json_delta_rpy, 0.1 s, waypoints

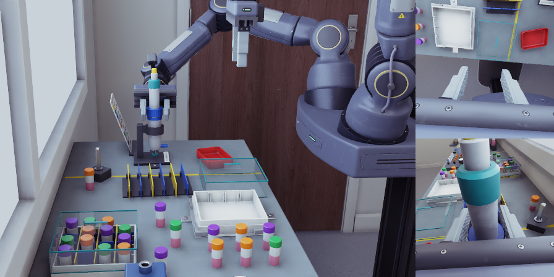R 577 13 135, 4 97 -26, 100 -4 0, 46. L 402 194 315, 0 0 -100, 0 -100 0, 50. Base. Camera 608 1309 528, -12 -94 -33, -99 12 3

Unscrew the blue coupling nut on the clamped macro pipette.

{"right": {"position": {"x": 5.8, "y": -42.0, "z": 0.5}, "rotation": {"roll": 0.0, "pitch": 0.0, "yaw": -0.3}}, "left": {"position": {"x": 0.1, "y": 0.2, "z": -0.1}, "rotation": {"roll": -0.1, "pitch": -0.1, "yaw": 0.0}}, "base": {"forward": -0.3, "left": 0.2, "turn_left": 0.0}}
